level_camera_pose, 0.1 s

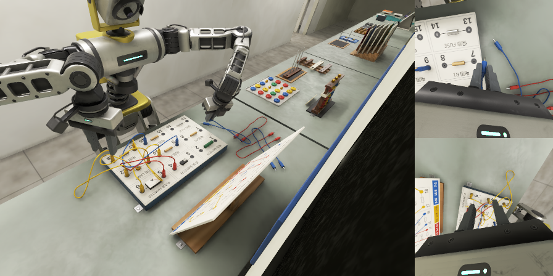R -221 425 401, 0 100 0, -98 0 21, 38. L 70 567 756, -23 93 28, 89 8 46, 11. Base. Camera 1470, 7 67 74, 99 -11 0
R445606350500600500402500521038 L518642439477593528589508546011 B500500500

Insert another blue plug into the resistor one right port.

L515639436486597518596509526000
